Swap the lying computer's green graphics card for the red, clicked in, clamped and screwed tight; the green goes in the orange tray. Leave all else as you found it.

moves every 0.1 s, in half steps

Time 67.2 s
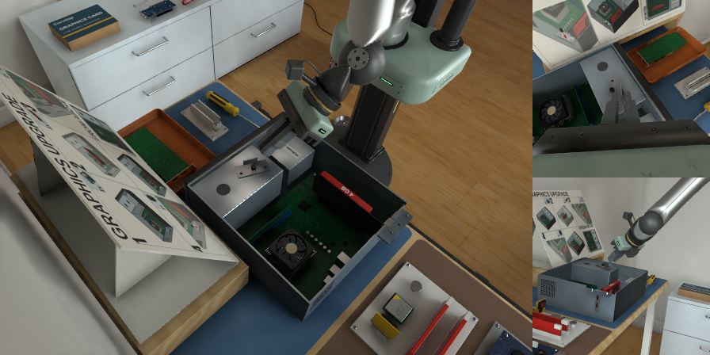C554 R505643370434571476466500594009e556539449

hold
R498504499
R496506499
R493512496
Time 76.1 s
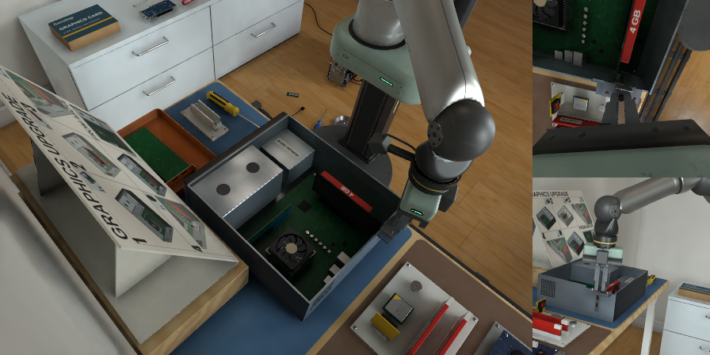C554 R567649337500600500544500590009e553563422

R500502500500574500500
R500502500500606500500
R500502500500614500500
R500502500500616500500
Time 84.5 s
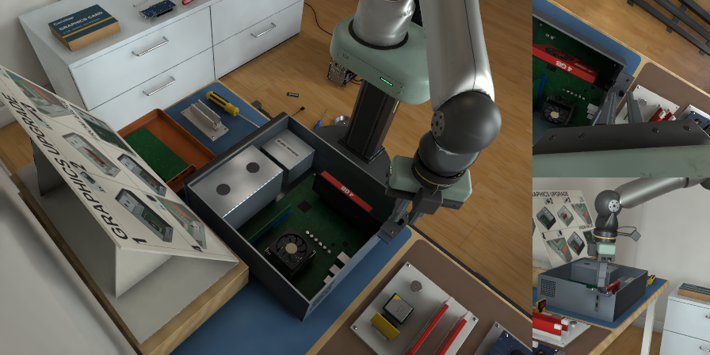C554 R567646337500600500599500490016e563558423

R500500500500392500500
R500502500500392500500
R500510500500392500500
R500522500500392500500
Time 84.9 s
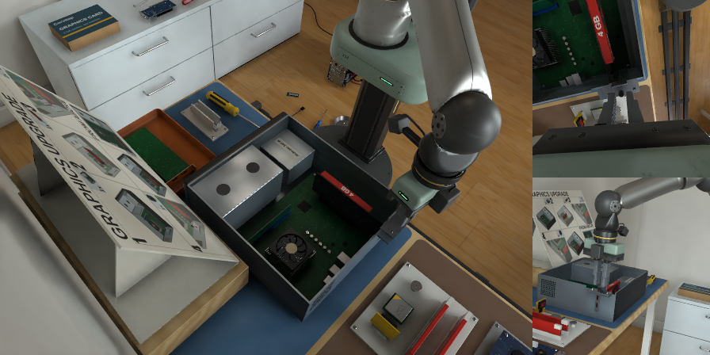C554 R566646337500600500574500567016e557560423

R500524500500416500500
R500514500500460500500
hold
hold
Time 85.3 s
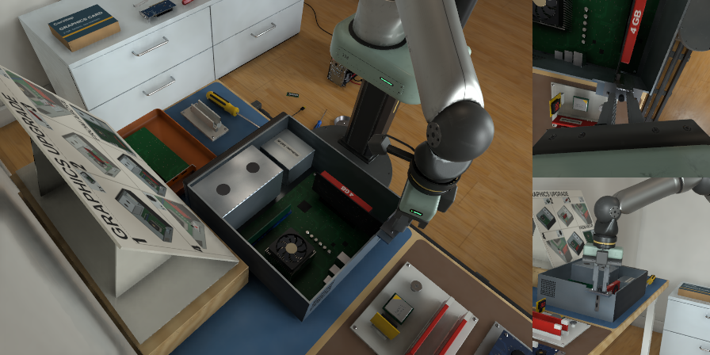C554 R566650337500600500544500590016e554563422

hold
R500500500500500500484
hold
hold
hold
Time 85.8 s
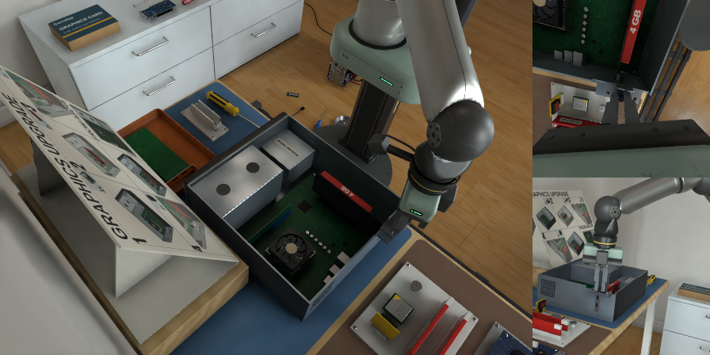C554 R566650337500600500544500590009e554563422

R500500500500528500500
R500500500500574500500
R500500500500604500500e521490499
R500500500500616500500
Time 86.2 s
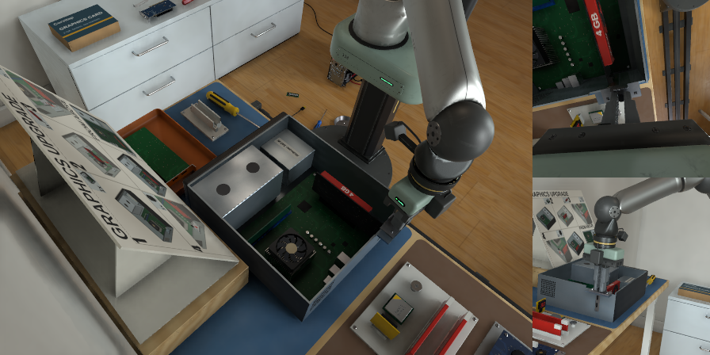C554 R566650337500600500587500550009e557561422

R500500500500616500500
R500500500500616500500
R498500499500616500500
R498500499500616500500
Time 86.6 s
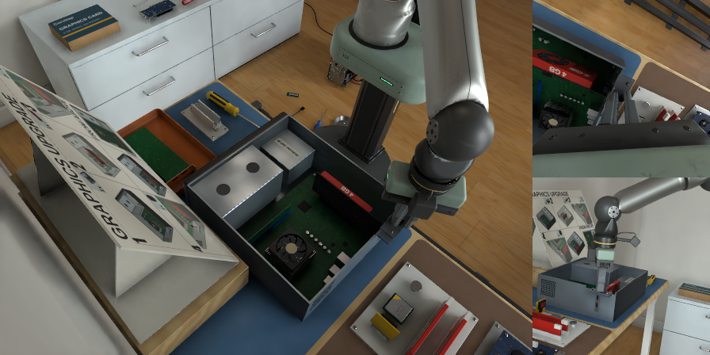C554 R567650337500600500593500464009e564559422

R498500499500616500500
R498500499500616500500
R498500499500616500500
R498500499502616501500
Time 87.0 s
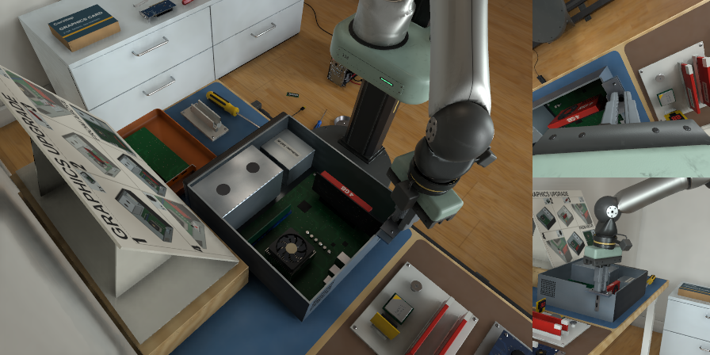C554 R567650337501600500542500409009e571558421

R498500499502616501500
R497500500499616502500e524496499
R497500500499616502500
R497500500500618500500
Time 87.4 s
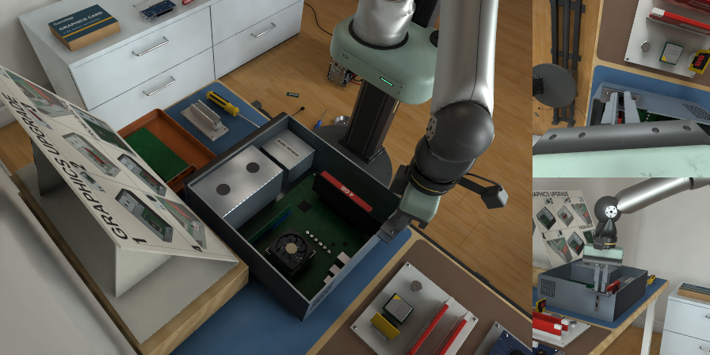C554 R567650337501600500446500416009e577557420

R499500502502602501500
R499500502502572501500
R499500502500540500510
R499500502500516500507
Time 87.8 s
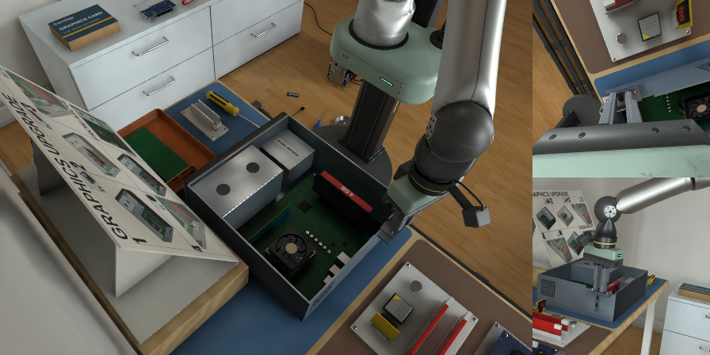C554 R566650337500600500413500450019e581558420

hold
hold
R500492500500474500500
R500476500500430500500
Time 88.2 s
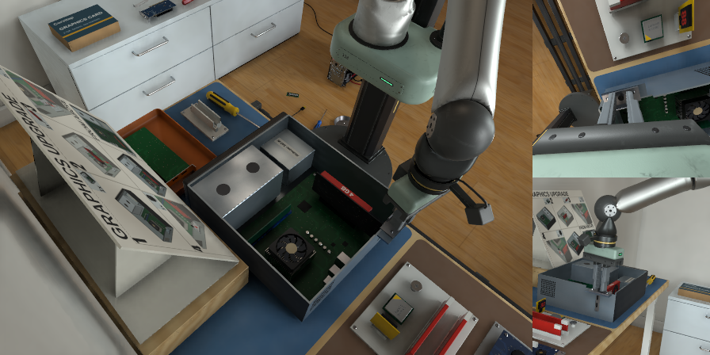C554 R566649337500600500417500444016e581557420

R500474500500402500500
R500486500500392500500
R501496498500392500500
R500500500500392500500
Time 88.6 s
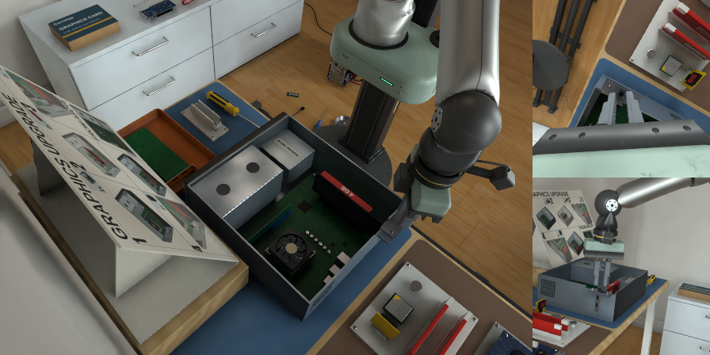C554 R566646337500600500491500400016e576556422

R500500500500392500500
R500500500500392500500
R500500500500392500500
R500502500500392500500
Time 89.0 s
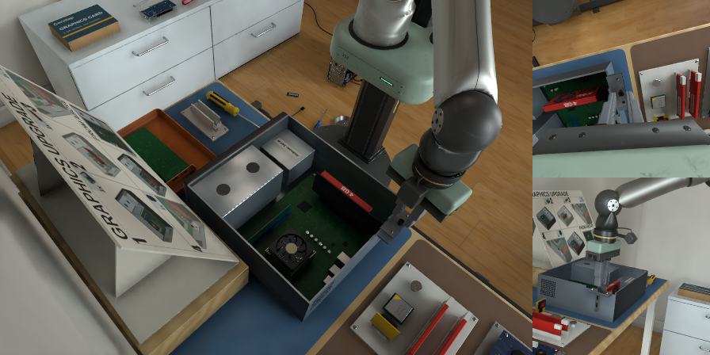C554 R566646337500600500560500420016e570556422

R500502500500392500500
R500500500500392500500e466506503
R500500500500392500500
R500500500500392500500
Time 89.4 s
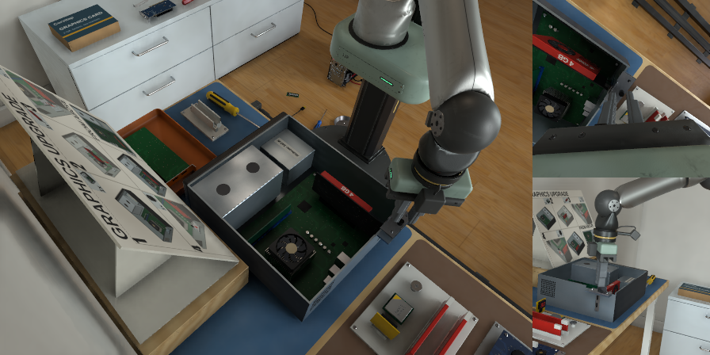C554 R566646337500600500600500500016e563558423

R500500500500392500500
R499500502500392500500
R500510500500392500500
R500524500500392500500
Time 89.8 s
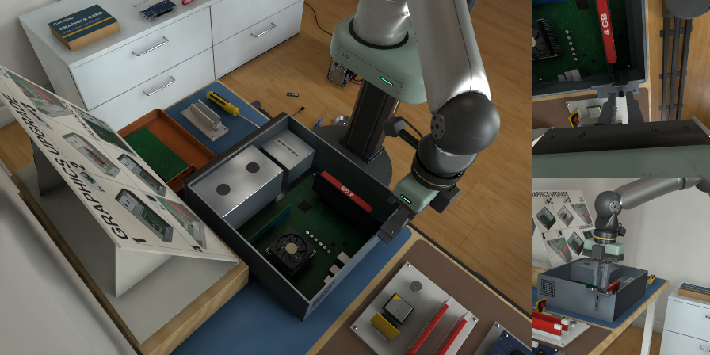C554 R566646337500600500575500566016e557560423

R500526500500416500500
R500514500500460500500
hold
hold
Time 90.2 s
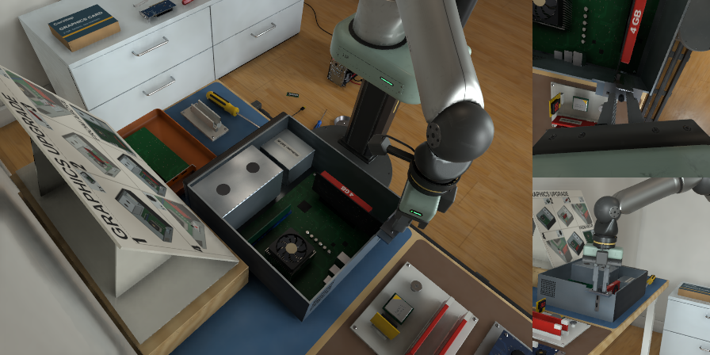C554 R566650337500600500544500590016e555563422

R500500500500500500484
hold
hold
hold
R500500500500510500500
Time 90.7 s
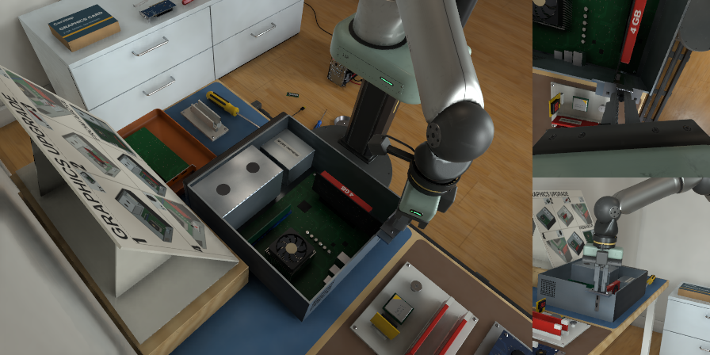C554 R566650337500600500544500590009e555562422

R500500500500550500500
R500500500500594500500
R500500500499612502500
R500500500499616502500e526490500
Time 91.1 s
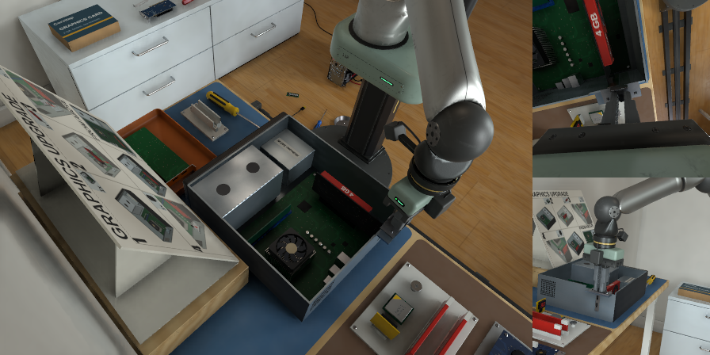C554 R566650337500600500587500550009e559560422

R500500500500616500500
R498500499500616500500
R498500499500616500500
R498500499500616500500
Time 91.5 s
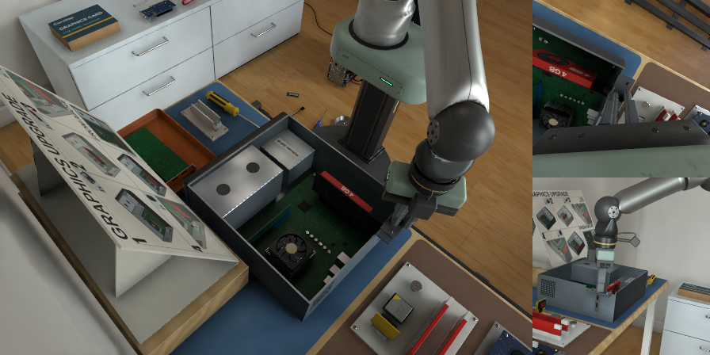C554 R567650337500600500597500475009e565559422

R498500499500616500500
R498500499500616500500
R498500499499616502500
R498500499499616502500
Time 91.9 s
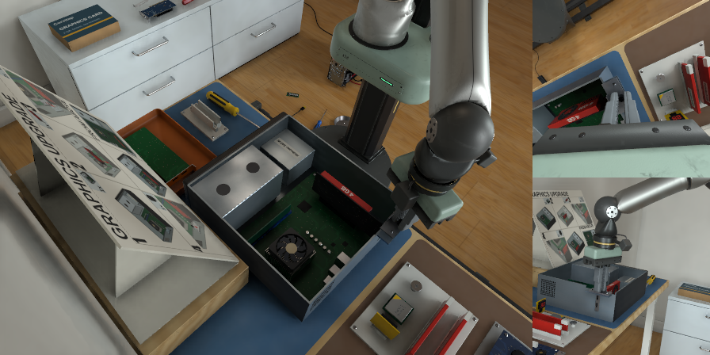C554 R567650337500600500531500405009e572558421

R498500499500616500500
R497500500500616500500
R497500500500616500500
R497500500502612501500
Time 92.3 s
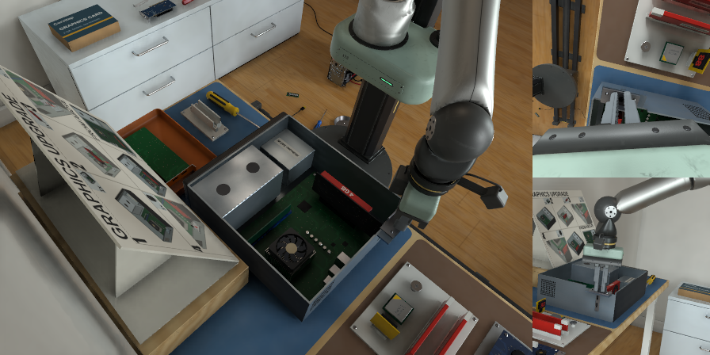C554 R567650337501600500445500416009e579557420

R499500502502586501500
R499500502499556502510
R499500502499528502507
hold
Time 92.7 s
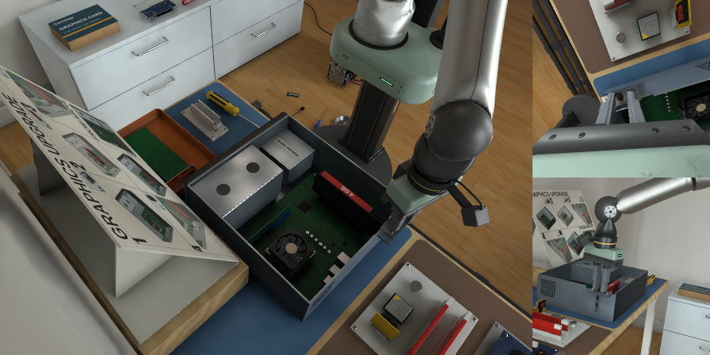C554 R566650337500600499414500449019e583558420

hold
R500498500500492500500
R500484500500454500500
R500470500500414500500
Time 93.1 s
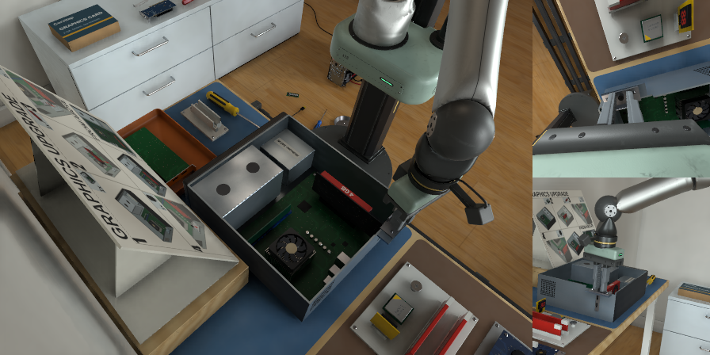C554 R566649337500600499417500444016e582557420

R500478500502396501500
R500492500502392501500e466498503
R501500498500390500500
R498500499500392500500
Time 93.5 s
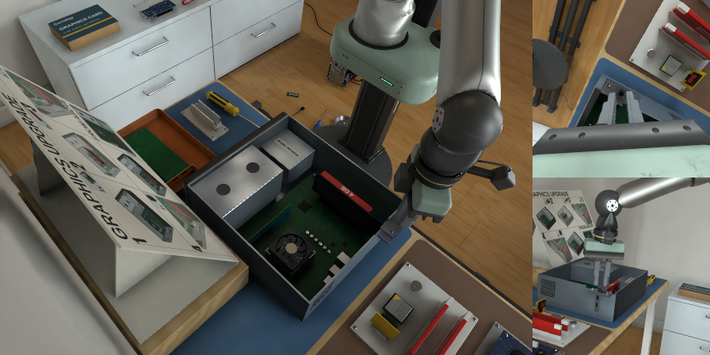C554 R566646337500600500481500402016e575556422

R500500500500392500500
R500500500501392498500
R500500500500392500500
R500500500500392500500
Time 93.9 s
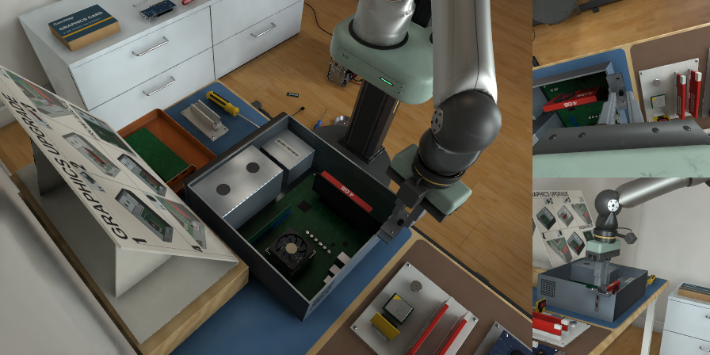C554 R566646337500600500560500420016e569556422

R500500503500392500500
R500500500500392500500
R501502498502392501500
R500500500502392501500
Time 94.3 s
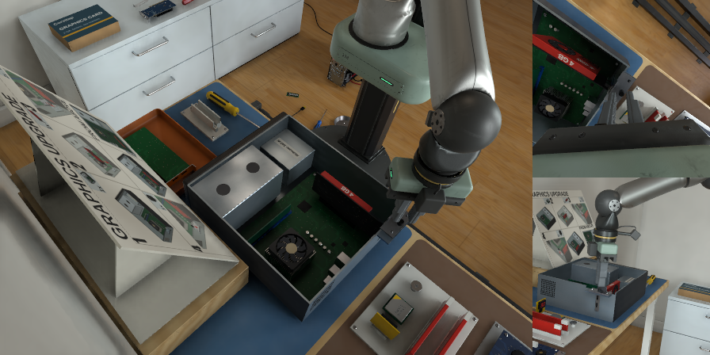C554 R566646337500600500600500501016e563558423

R500500500500392500500
R500502500500392500500
R500518500500392500500
R500530500500400500500
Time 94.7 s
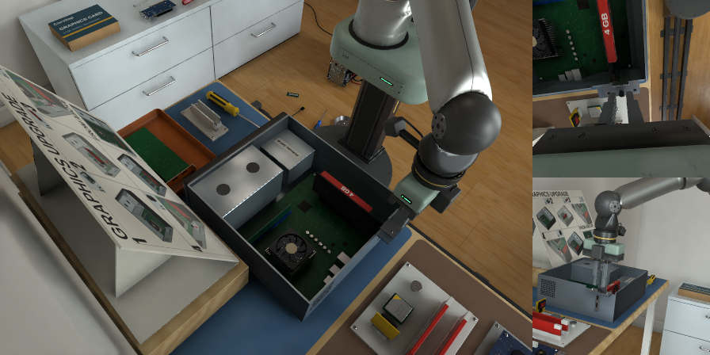C554 R566647337500600500567500574016e558560423

R500522500500438500500
R500506500500478500500
hold
hold
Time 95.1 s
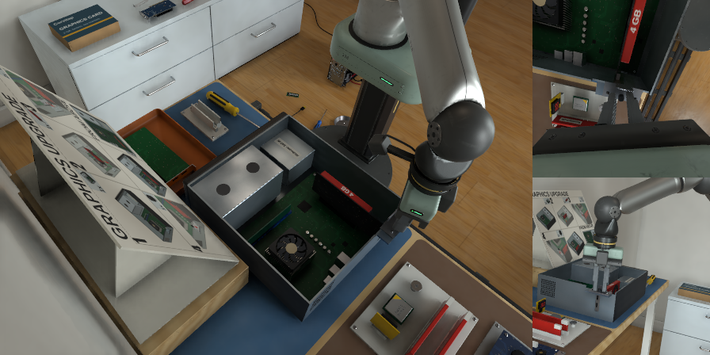C554 R566650337500600500544500590016e556562422

R500500500500500500484
hold
hold
hold
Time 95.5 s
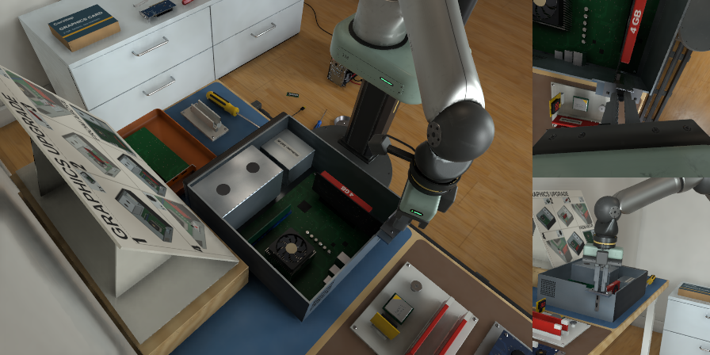C554 R566650337500600500544500590009e556562422

R500500500500510500500e494502501
R500502500500550500500
R500502500500594500500
R500502500500612500500
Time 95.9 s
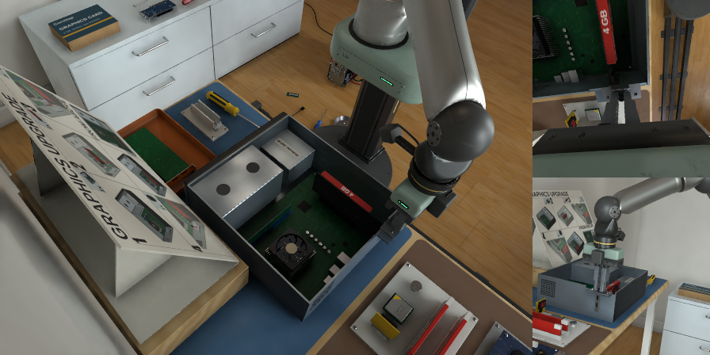C554 R566650337500600500581500559009e557561422

R500502500500616500500
R500502500500616500500
R498502499500616500500
R498502499500616500500
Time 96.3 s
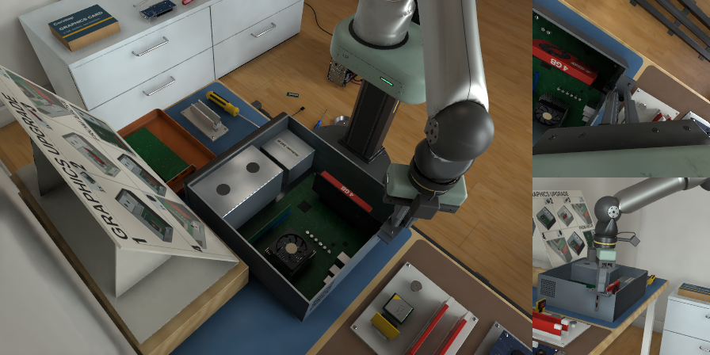C554 R567650337500600500599500485009e564559422

R498502499500616500500
R498502499500616500500
R498502499500616500500
R498502499500616500500
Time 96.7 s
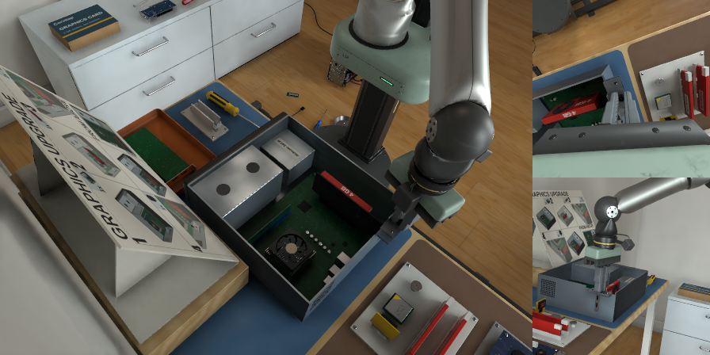C554 R567650337501600500541500409009e571558421

R498502499502616501500
R497502500502616501500
R497502500499616502500
R497502500499616502500
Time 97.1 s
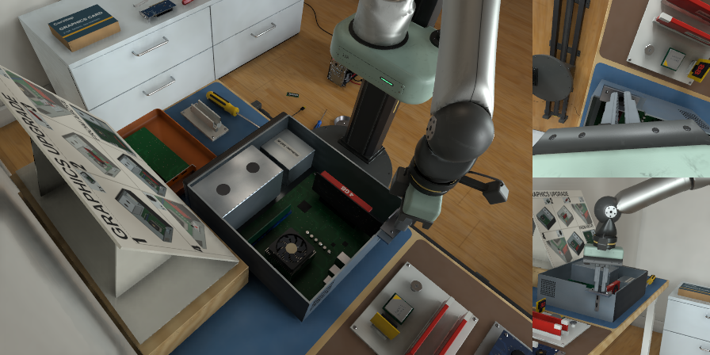C554 R567650337500600500455500411009e578557420

R497502500500612500500e524502496
R499502502502586501500
R499502502502556501510
R499502502500528500507
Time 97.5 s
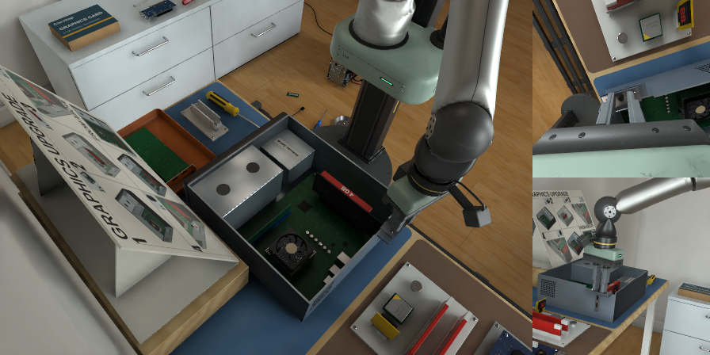C554 R566650337500600500414500449019e582558420

R500502500500508500500
hold
R501496498500492500500
R500482500500454500500
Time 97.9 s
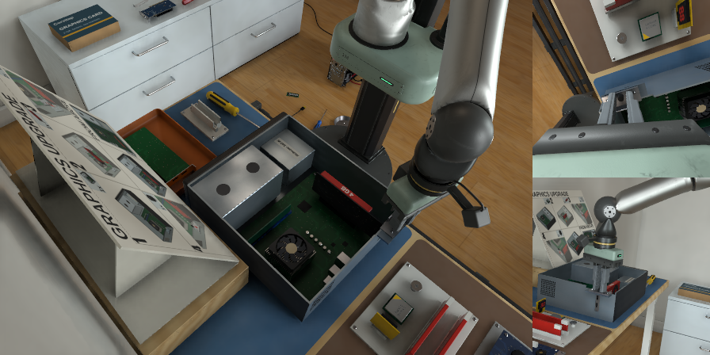C554 R566650337500600500417500444016e583558420

R500470500500412500500
R500476500500394500500
R500492500500392500500
R500500500500392500500
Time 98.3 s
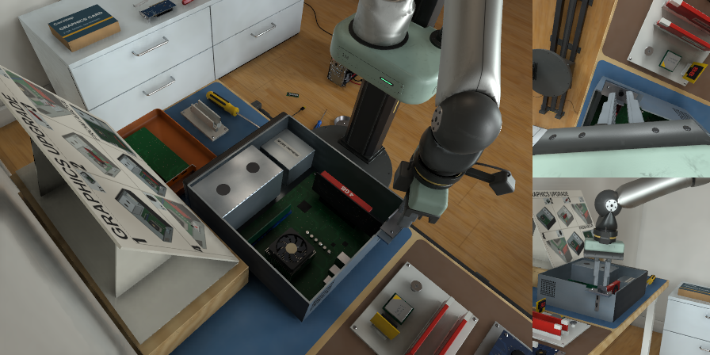C554 R566646337500600500471500404016e577556421

R500500500500392500500
R500500500500392500500
R500500500500392500500
R500500500500392500500
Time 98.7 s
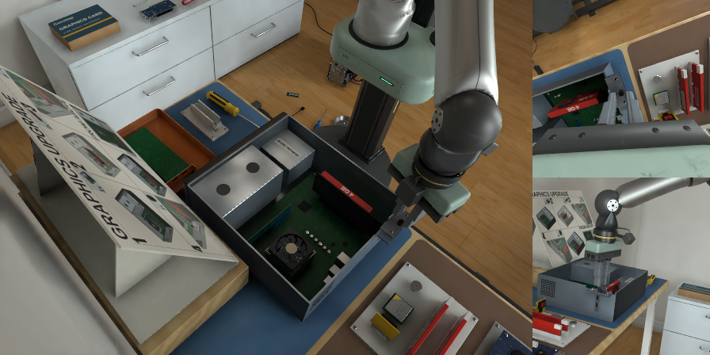C554 R566646337500600500560500420016e572556422

R500500500500392500500
R500502500500392500500e466506503
R499502502500392500500
R499500502500392500500
